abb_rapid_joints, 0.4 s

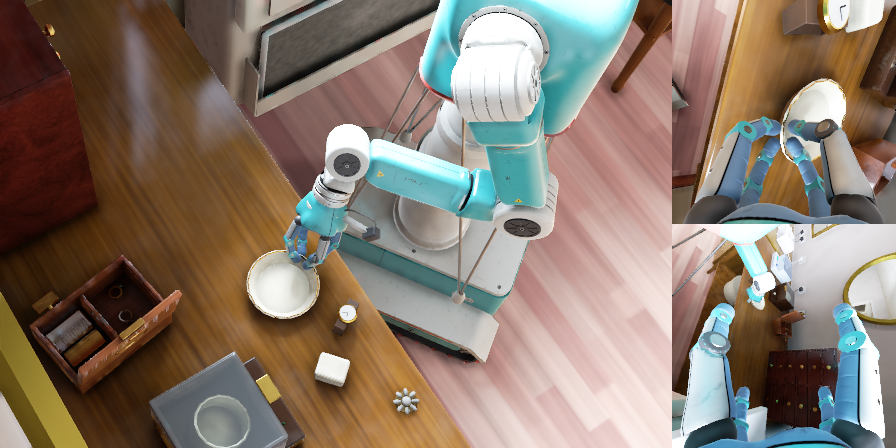R joints 51 29 -25 111 103 -75 35, 363 2 1181, -24 88 -41, 83 40 38, 126, tips 0 -73 123, 72 0 123, 0 72 123, -72 0 123. L joints -29 -1 2 129 -29 -92 -70, 180 433 788, 3 53 -85, -56 71 42, 17, tips 0 15 123, 14 0 123, 0 -15 123, -13 0 123. Torso joints 514. Camera 58 1092 2430, 5 -41 -91, -92 -38 11
T_ROB_R: MoveAbsJ [51.5,28.9,-25.1,111.0,103.0,-74.8,34.8], vmax, fine, tool0;
T_ROB_R: g_MoveTo 126.1;
T_ROB_R: Set_thumb [0.0,-72.5,123.2];
T_ROB_R: Set_index [72.4,0.0,123.3];
T_ROB_R: Set_middle [0.0,72.4,123.3];
T_ROB_R: Set_ring [-72.4,0.0,123.3];
T_ROB_L: MoveAbsJ [-29.5,-1.3,1.7,128.6,-29.1,-91.7,-69.9], vmax, fine, tool0;
T_ROB_L: g_MoveTo 16.9;
T_ROB_L: Set_thumb [0.0,15.4,122.7];
T_ROB_L: Set_index [13.6,0.0,122.6];
T_ROB_L: Set_middle [0.0,-14.9,123.1];
T_ROB_L: Set_ring [-13.0,0.0,122.5];
Set_torso [514.5];

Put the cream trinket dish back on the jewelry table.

T_ROB_L: MoveAbsJ [-29.2,-1.8,0.3,135.3,-30.8,-98.0,-72.7], vmax, fine, tool0;
T_ROB_L: g_MoveTo 41.3;
T_ROB_L: Set_thumb [0.0,27.5,122.8];
T_ROB_L: Set_index [26.8,0.0,123.0];
T_ROB_L: Set_middle [0.0,-27.1,123.0];
T_ROB_L: Set_ring [-26.9,0.0,122.7];
